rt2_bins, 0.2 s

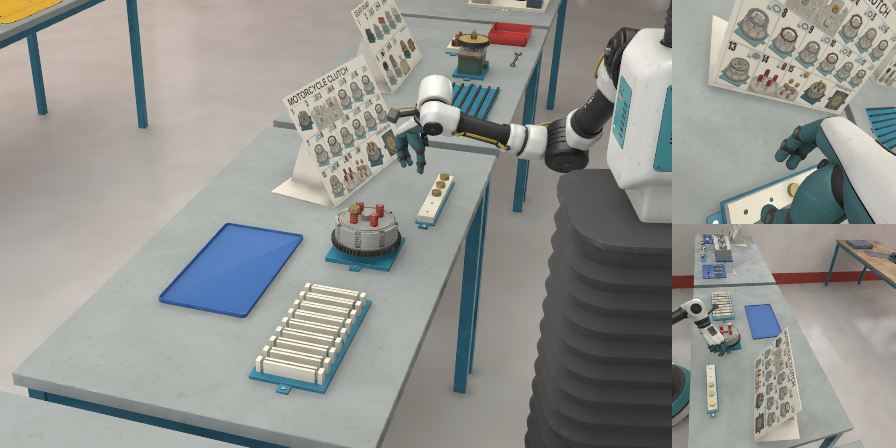R 413 -490 147, -14 3 -99, 50 -86 -9, 45, tips 15 17 124, 24 77 125, 6 77 125, -10 40 66, -21 39 60. Base. Camera 481 1543 1054, 5 -88 -47, -100 -6 1

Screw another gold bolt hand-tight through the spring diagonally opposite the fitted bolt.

0 107 98 117 126 117 134 135 128 128 128 128 128 128 128 128 128 128 128 128 128 128 128 128 128 128
